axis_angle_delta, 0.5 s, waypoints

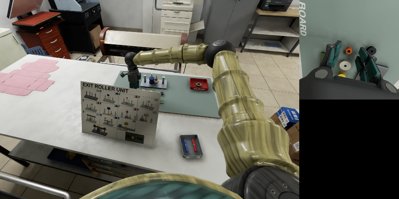R 871 -252 48, 0 0 -100, 84 -53 0, 51. Base. Head -24 46. Camera 124 -34 726, 64 -29 -72, -41 -91 0

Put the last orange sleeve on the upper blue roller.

position: 0.0 0.0 -1.6; rotation: 0.97 0.02 -0.23 0.1
base: 0.0 0.0 0.0
head: 0.1 0.0
